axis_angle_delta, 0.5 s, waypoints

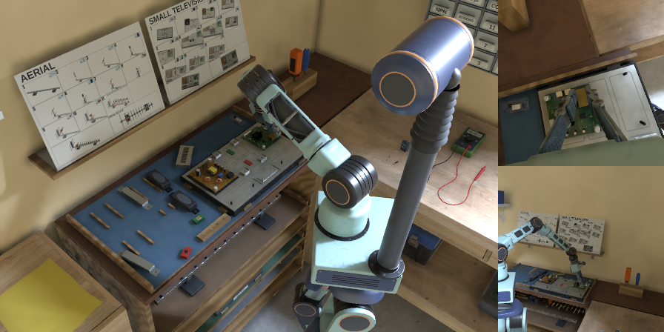R 268 -602 78, -23 -35 -91, -83 56 -1, 23. Base. Camera 173 936 1299, 9 -73 -68, -99 -14 1

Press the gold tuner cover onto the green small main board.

position: -0.1 -0.1 -1.8; gripper: 0.0
base: 0.0 0.0 0.0
